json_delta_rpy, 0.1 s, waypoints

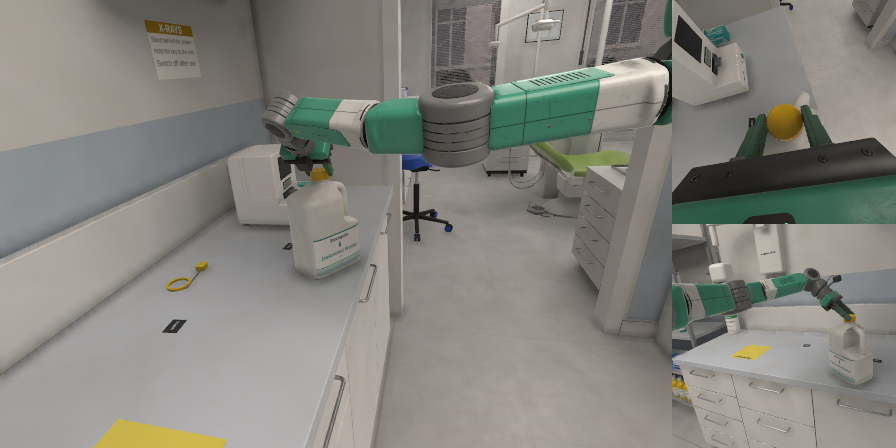R 651 -212 1169, -4 -72 -69, -100 5 0, 47. Base. Camera 375 656 1399, 25 -89 -38, -97 -24 -8

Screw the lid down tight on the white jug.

{"arm": {"position": {"x": -0.2, "y": -0.7, "z": -6.0}, "rotation": {"roll": 0.4, "pitch": 0.0, "yaw": -0.9}, "grip": 0.30}, "base": {"forward": -0.3, "left": 0.0, "turn_left": 0.0}}
